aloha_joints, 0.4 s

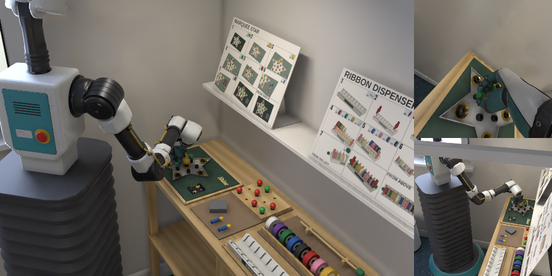R joints 17 15 81 40 -71 -48, 503 -264 49, 1 -1 -100, 74 68 0, 13, tips 15 33 124, 24 60 125, 7 61 126, -10 43 56, -22 42 51. Torso joints 447. Base. Camera -1188 -743 1160, 85 18 -49, 21 -98 1
[0.289, 0.258, 1.410, 0.703, -1.243, -0.835, 0.13, 0.015, 0.033, 0.124, 0.024, 0.060, 0.125, 0.007, 0.061, 0.126, -0.010, 0.043, 0.056, -0.022, 0.042, 0.051, 0.447, 0.000, 0.000, 0.000]

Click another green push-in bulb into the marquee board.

[0.285, 0.260, 1.427, 0.701, -1.256, -0.825, 0.00, 0.017, 0.052, 0.117, 0.022, 0.051, 0.122, 0.006, 0.051, 0.121, -0.010, 0.043, 0.056, -0.022, 0.042, 0.050, 0.447, 0.000, 0.000, 0.000]
